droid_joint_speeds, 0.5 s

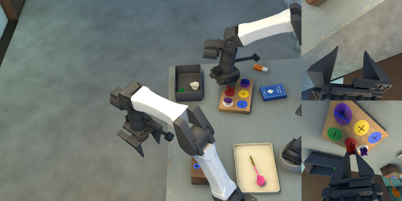R joints 29 13 100 59 83 -40, 349 -148 74, 6 17 -98, -94 35 0, 18. L joints 2 26 72 83 93 -3, 399 299 128, -1 6 -100, 10 99 6, 75. Camera -246 841 1323, 49 -45 -75, -77 -62 -13

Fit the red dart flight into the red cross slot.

[-0.01, 0.03, 0.01, -0.03, 0.00, -0.01, 0.79, 0.00, 0.00, 0.00, 0.00, 0.00, 0.00, 0.00]
